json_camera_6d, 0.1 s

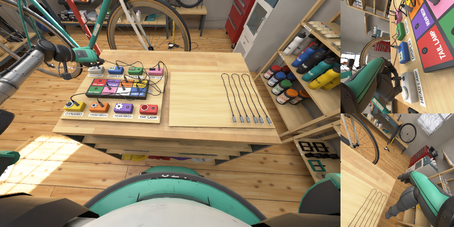R 327 -354 258, 1 52 86, 5 -86 52, 96, tips 15 -12 123, 21 106 124, 4 106 125, -13 107 122, -28 104 102. L -411 -275 645, -16 -5 99, -93 36 -13, 1, tips 17 -35 106, 18 -56 109, 7 -45 62, -10 -43 56, -22 -42 51. Base. Head 3 53. Camera 473, -1 -51 -86
{"right": {"position": [0.327, -0.354, 0.258], "rotation": [-0.999, -0.038, 0.031, 0.049, -0.856, 0.515], "gripper": 0.096, "thumb": [0.015, -0.012, 0.123], "index": [0.021, 0.106, 0.124], "middle": [0.004, 0.106, 0.125], "ring": [-0.013, 0.107, 0.122], "little": [-0.028, 0.104, 0.102]}, "left": {"position": [-0.411, -0.275, 0.645], "rotation": [0.345, 0.933, 0.107, -0.925, 0.357, -0.128], "gripper": 0.001, "thumb": [0.017, -0.035, 0.106], "index": [0.018, -0.056, 0.109], "middle": [0.007, -0.045, 0.062], "ring": [-0.010, -0.043, 0.056], "little": [-0.022, -0.042, 0.051]}, "base": [0.000, 0.000, 0.000], "head": [0.051, 0.920]}

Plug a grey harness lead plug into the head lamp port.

{"right": {"position": [0.327, -0.354, 0.259], "rotation": [-0.999, -0.038, 0.031, 0.049, -0.856, 0.515], "gripper": 0.096, "thumb": [0.015, -0.012, 0.123], "index": [0.021, 0.106, 0.124], "middle": [0.004, 0.106, 0.125], "ring": [-0.013, 0.107, 0.122], "little": [-0.028, 0.104, 0.102]}, "left": {"position": [-0.411, -0.274, 0.647], "rotation": [0.344, 0.933, 0.105, -0.926, 0.356, -0.129], "gripper": 0.000, "thumb": [0.020, -0.053, 0.095], "index": [0.022, -0.039, 0.096], "middle": [0.007, -0.045, 0.063], "ring": [-0.010, -0.042, 0.056], "little": [-0.021, -0.042, 0.052]}, "base": [0.000, 0.000, 0.001], "head": [0.051, 0.919]}
